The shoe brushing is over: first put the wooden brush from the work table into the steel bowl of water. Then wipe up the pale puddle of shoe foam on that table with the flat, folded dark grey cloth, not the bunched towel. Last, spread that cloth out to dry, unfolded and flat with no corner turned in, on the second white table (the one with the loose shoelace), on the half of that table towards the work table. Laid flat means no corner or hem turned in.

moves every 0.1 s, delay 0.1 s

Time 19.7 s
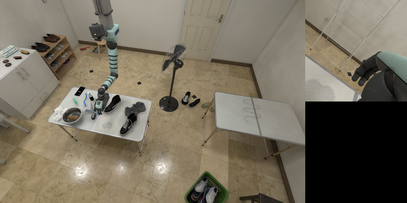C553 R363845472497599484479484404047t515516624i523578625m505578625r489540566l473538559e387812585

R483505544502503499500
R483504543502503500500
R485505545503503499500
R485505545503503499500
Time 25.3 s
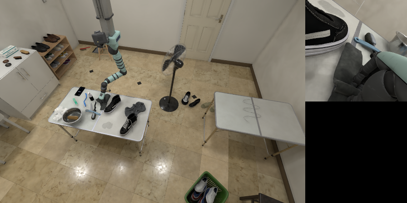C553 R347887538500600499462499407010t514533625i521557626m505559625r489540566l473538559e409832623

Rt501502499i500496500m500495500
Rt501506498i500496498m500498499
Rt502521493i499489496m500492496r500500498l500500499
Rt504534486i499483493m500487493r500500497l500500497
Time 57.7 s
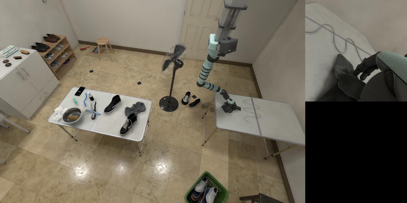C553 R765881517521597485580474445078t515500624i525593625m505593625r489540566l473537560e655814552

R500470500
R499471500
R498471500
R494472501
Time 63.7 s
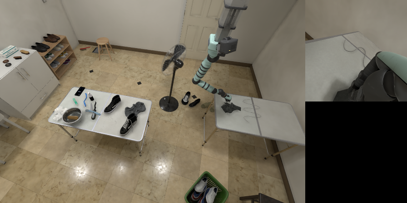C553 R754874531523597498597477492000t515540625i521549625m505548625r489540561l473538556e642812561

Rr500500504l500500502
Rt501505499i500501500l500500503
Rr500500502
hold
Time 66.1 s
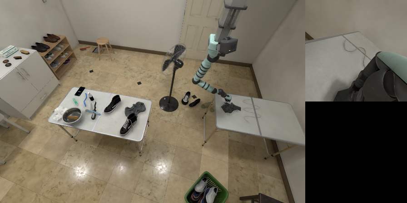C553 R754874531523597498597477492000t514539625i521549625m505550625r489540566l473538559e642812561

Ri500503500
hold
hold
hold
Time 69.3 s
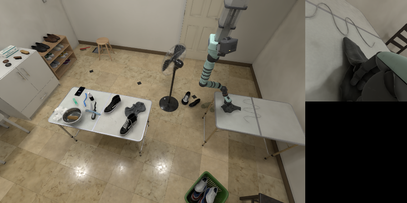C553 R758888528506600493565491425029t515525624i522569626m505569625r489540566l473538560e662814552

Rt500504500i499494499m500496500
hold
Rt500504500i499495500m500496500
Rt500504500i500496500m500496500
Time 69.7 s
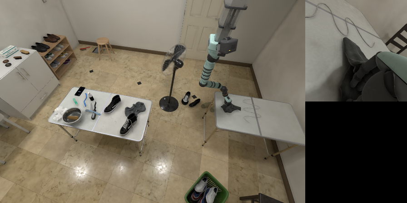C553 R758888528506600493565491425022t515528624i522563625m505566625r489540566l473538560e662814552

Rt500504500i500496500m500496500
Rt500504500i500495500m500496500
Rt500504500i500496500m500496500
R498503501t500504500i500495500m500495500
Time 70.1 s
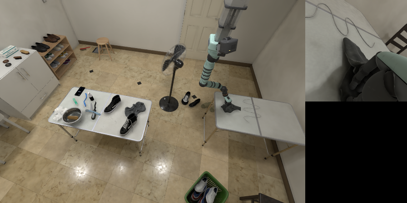C553 R759888528506600493565491425015t515532624i522559625m505564625r489540566l473538560e662814552

Rt500504500i500495500
Rt500504500i500495500m500501500
Rt500504500i499495500m500501500
Rt500504500i499494499
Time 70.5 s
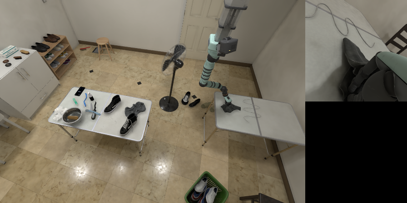C553 R759888528506600493565491425006t515536624i521554626m505561625r489540566l473538560e662814552

Rt500504500i499494499m500501501
Rt500504500
Rt500505500
Rt501506500
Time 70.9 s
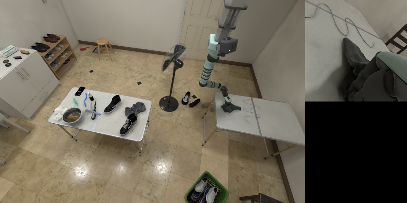C553 R759888528506600493565491425001t514539625i520548625m505562625r489540566l473538560e662814552

Rt501507499
Ri500497499
Rt502512496i499494498m500496499r500500499l500500499
Rt503518493i499490496m500493497r500500497l500500497
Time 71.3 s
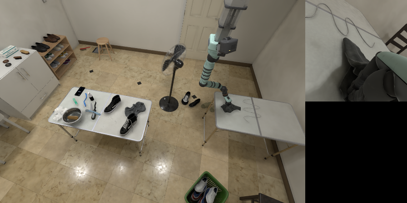C553 R758888528506600493565491425000t514541625i521549625m505562625r489540566l473538560e662814552

Rt503520492i499489495m500491497
Rm500494498r500500497l500500498
Rt504516493r500500497l500500498
Rl500500498
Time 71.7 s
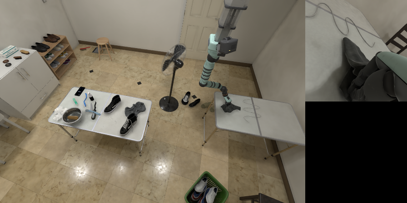C553 R758888528506600493565491425000t512546624i521551626m505556623r489540562l473538557e662814552

Rr500500497l500500498
Rl500501498
Rr500501497l500501498
R497491502l500501498
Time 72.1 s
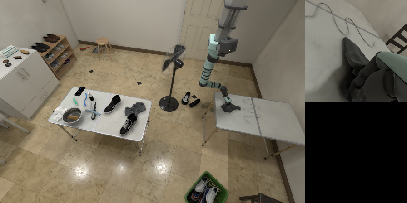C553 R758888528506600493565491425000t512546623i521551626m505556623r489540559l473539554e662814552

R495477503r500501498l500501498
R495470504r500501499l500501498
R496470504t505515494r500501499
R497480503r500501499
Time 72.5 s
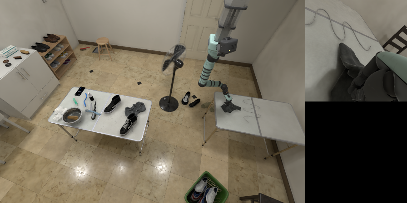C553 R756878530506600494565491425000t512546623i521551626m505556623r488542556l472540551e660814552

hold
R500499500i499491496
hold
hold
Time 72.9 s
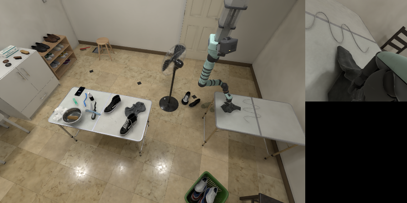C553 R756875530506600494566491425000t512546623i521551626m505556623r488543556l472540551e659814551

R504504499500494500500t503507496i500496498m500501500r500500502l500500501
R508509498501486501500t502491500i501510501m500509502r500499505l500499504
R509512497501482502500t501477501i502518501m500514503r500497509l501498506
R509512499501482501500t501476502m500514502r500498508l500499505
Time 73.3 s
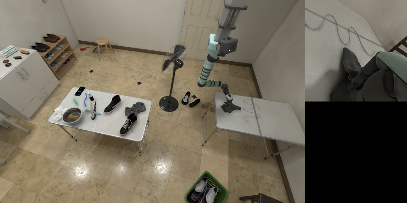C553 R758877530505600495575493434001t514543623i521556626m505561624r488542559l473539554e657814551

R506514500502486500500i501513500l500499505
R503517500501492500500t501493500i501506499m500503500r500500502
R502520500
R502521500501499500500t501500500i500500499
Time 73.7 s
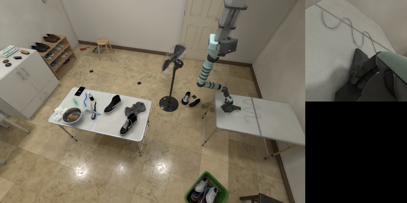C553 R761884529504600497585495448036t514522624i523572626m505572625r489540566l473538559e655814552

R500515500
hold
R498505500500500500500
Rm500502501
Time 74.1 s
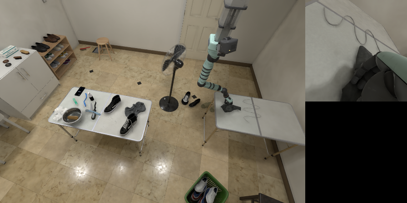C553 R761888529505600497586494449035t515521624i523572625m505570625r489540566l473538560e657814552

Rm500503501
hold
hold
Rt501503500i500498500m500499501
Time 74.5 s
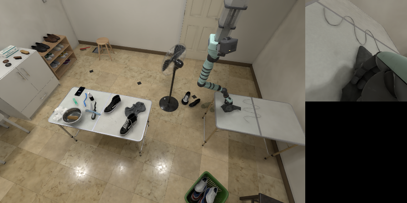C553 R761888529505600497586494449035t515521624i523572625m505571625r489540566l473538560e657814552

Rt500505500i500496500m500496501
Ri500496500
Rt500505500i500495500m500495500
Rt500505500i500495500m500495500
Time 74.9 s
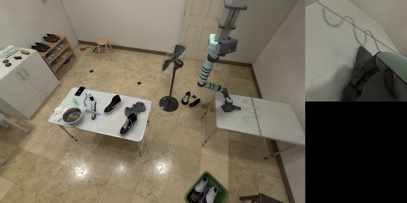C553 R762888529505600497586494449029t515525624i522569625m505568625r489540566l473538560e657814552

Ri500495500m500495500
Rt501505500i499494500m500495500
Rt501505500i499494500m500494500
Ri499493500m500494500
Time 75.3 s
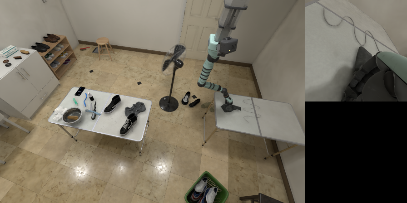C553 R762888529506600497586494449019t515530624i522564626m505564626r489540566l473538560e657814552

Rt500504500i499492499m500494499
Rt500504500i499492499m500499499
Rt500504500i499492499
Rt500505500
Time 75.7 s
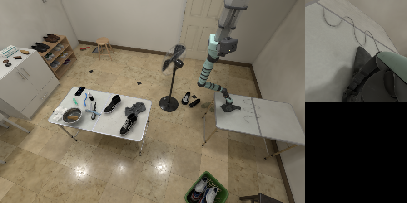C553 R762888529506600497586493449010t515534624i521559626m505560625r489540566l473538560e657814552

Rt500505500i500497499
Rt500505500
Rt500506500
Rt500506500
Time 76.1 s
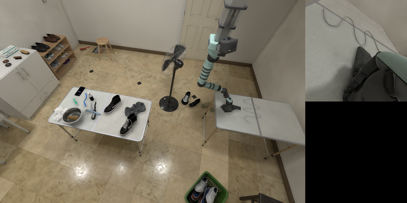C553 R762888529506600497586493449006t515539625i521558627m505561625r489540566l473538560e657814552

Rt500507500
Ri500495498
R496505501t501511496i499490497m500495499r500500499l500500499
Rt502517493i499486496m500491497r500500497l500500497
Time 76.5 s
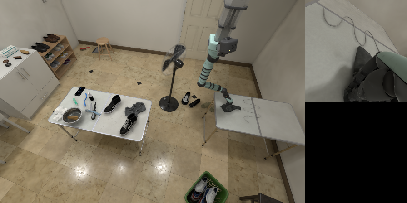C553 R762888529506600497586493449003t514542626i521559626m505561625r489540566l473538560e657814552

Rt503520491i499484495m500490496
Rr500500497l500500497
Rr500500497l500500498
Rl500500498
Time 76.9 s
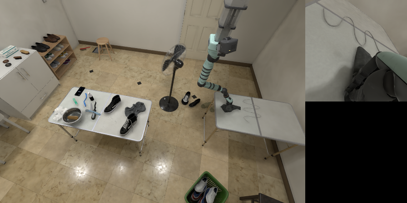C553 R762888529506600497586493449000t514543625i521557627m505558624r489540562l473538556e657814552

Rr500500497l500500498
Rl500501498
R495502502r500501497l500501498
R493493503l500501498
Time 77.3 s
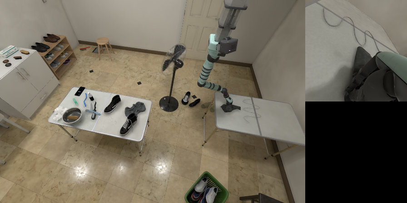C553 R762887529506600497586493449000t514543625i521557627m505558624r489540559l473538554e657814552

R493485504r500501498l500501498
R495481504r500501499
R497479504r500501499l500501499
R496479504r500501499
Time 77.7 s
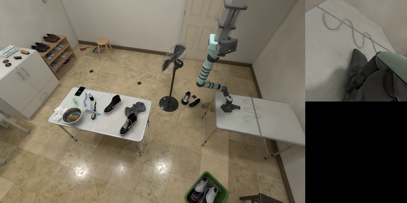C553 R759881531505600497586494449000t514543625i521557627m505558624r488542557l472539551e654814552

R497483503r500501499
R499491502
hold
hold
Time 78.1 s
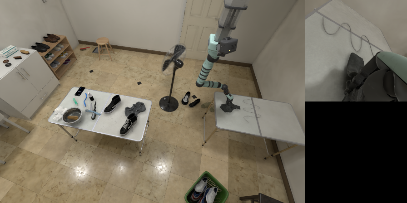C553 R758875532505600497586495449000t514543625i521557627m505558624r488543556l472540551e652813551

hold
R498486503500494500500
R495472507500488500500
R493467509500486500500
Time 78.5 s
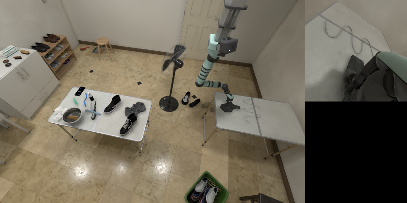C553 R758871533505600498589494454000t514543625i521557627m505558624r488543556l472540551e651813551

R494467510500486499500
R493469511499486498500
R492470513499487498500
R491471515500487497500
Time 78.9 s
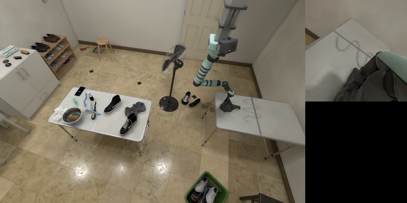C553 R755857538507600497596492474000t514543625i521557627m505557624r488543556l472540551e643812553

R491472517500487495500
R489473518500487495500
R490475518500488495500
R494485511500493497500
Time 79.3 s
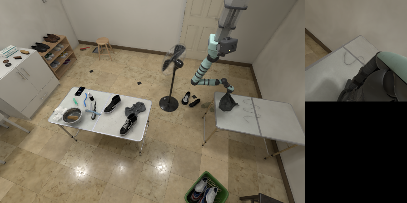C553 R751844545514599498599485493000t514543625i521557627m505557624r488543556l472540551e637811556

hold
R501500501
hold
hold
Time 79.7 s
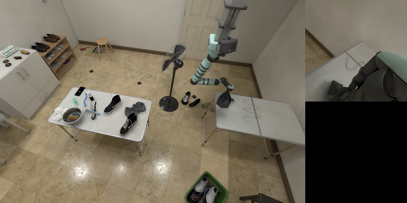C553 R750841547516599499599484497000t515543625i521557627m505557624r488543556l472540551e635810558

hold
hold
hold
hold
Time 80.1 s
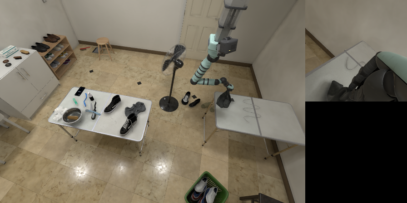C553 R750841547516599499599484497000t515543625i521557627m505557624r488543556l472540551e635810558

hold
hold
hold
hold
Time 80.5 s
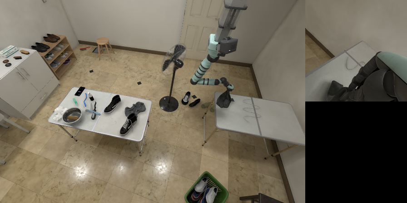C553 R750841547516599499599484497000t515543625i521557627m505557624r488543556l472540551e635810558

hold
hold
R502504505500502500500
R503509510500504500500
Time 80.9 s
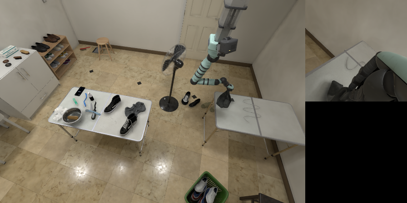C553 R750841547516599499599484497000t515543625i521557627m505557624r488543556l472540551e635810558

R501511512500505500500
R501510511500505500500
R502512512500506501500
R504515515500507501500
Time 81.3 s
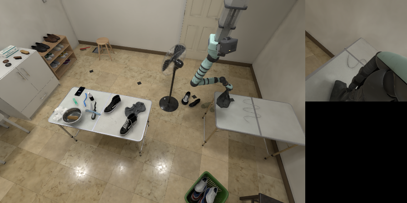C553 R751846552516599499598484489000t514543625i521557627m505557624r488543556l472540551e634810550

R504519518500508501500
R504522520500510502500
R504526521500512503500
R505529522501513503500
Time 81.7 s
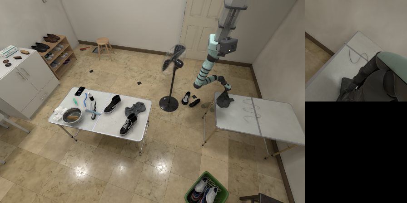C553 R753855561513599497596487476000t514543625i521557627m505557624r488543556l472540551e643812544

R504530520501513504500
R504531518502513505500
R504531517502514505500
R503531514502512505500
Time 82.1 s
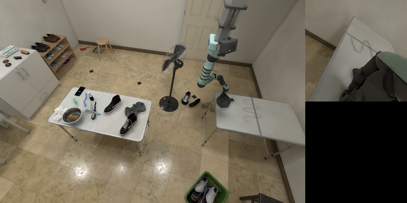C553 R754869569507600498590493457000t514543625i521557627m505557624r488543556l472540551e656814549

R503528512502509504500
R502527508501507503500
R501525505501505502500
R501519503501504502500m500494498
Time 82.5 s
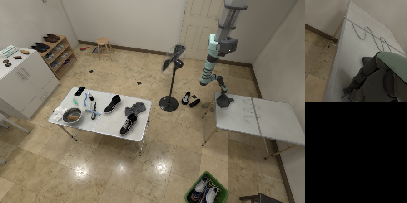C553 R755881574501600499583498445000t514543625i521556626m505557624r488543556l472540551e665814556

hold
R501501501
hold
hold
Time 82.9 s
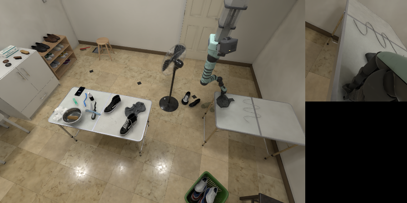C553 R755885575500600500582500443000t513543625i521556626m505557624r488543556l472540551e667813558

hold
Rt503512495i499493497m500499499r500499502l500500501
Rt502491500i501509500m500511501r500499505l500499504
Rt502476500i502519499m500520501r500498509l501498506
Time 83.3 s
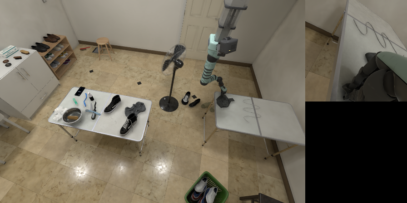C553 R755885575500600500582500443000t513542625i521556626m505557624r488543556l472540551e667813558

Rt502472500i502523499m500521501r500498508l500499505
Rt500478499r500499505l500499504
Rl500499503
Rt499496500i500502500r500500501
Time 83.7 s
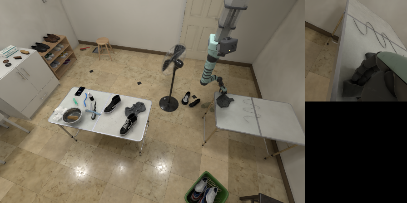C553 R755885575500600500582500443050t515515624i523580625m505580625r489540565l473538558e667813558

hold
hold
hold
hold
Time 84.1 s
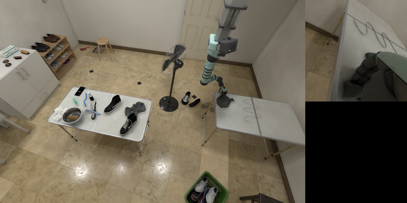C553 R755885575500600500582500443053t515513624i524581625m505580625r489540566l473537559e667813558

R500483500
R499465498
R497462493500498499500
R493466486500495499500
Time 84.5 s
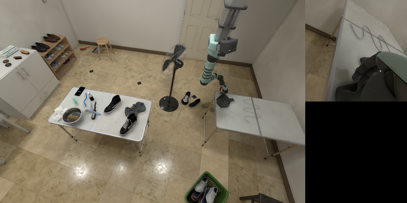C553 R755875574501600500582500443053t515513624i524581625m505580625r489540566l473537559e667813558

R487470474499491499500
R484473466498488498500
R481475461498487497500
R482476462499487497500
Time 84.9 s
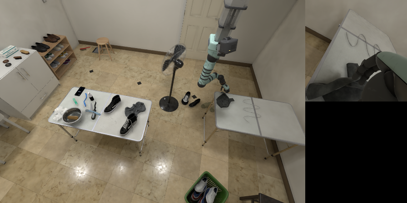C553 R749862562503600499590497456053t515513624i524581625m505580625r489540566l473537559e657814550

R485480468499489497500
R487484474499492497500
R489485478499493498500
R490487481499493498500
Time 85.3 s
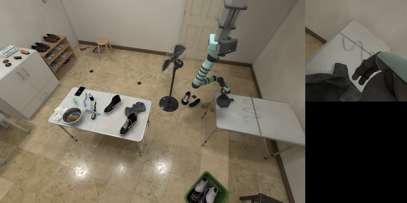C553 R743854549507600498595493470053t515513624i524581625m505580625r489540566l473537559e637811543

R493491485500494498500
R494493488500496499500
R495492489500496499500
R495492489500496499500
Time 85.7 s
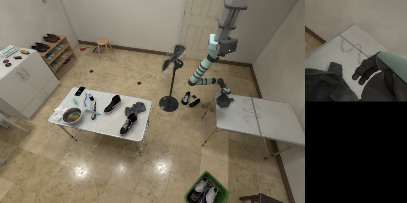C553 R740850542509600498597491478053t515513624i524581625m505580625r489540566l473537559e627808551

R494492489500496499500
R495494490500496499500
R496497495
hold
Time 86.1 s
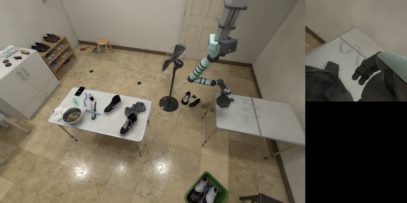C553 R738846537510599498598490483053t515513624i524581625m505580625r489540566l473537559e628807565

R500500500500499500500
hold
hold
R503508503499502495500
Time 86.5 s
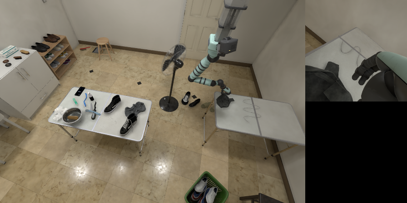C553 R738846537510599498598490484053t515513624i524581625m505580625r489540566l473537559e629807567

R506516504498504489500
R505521502496505487500
R507523501495506486500
R507525502495507485500
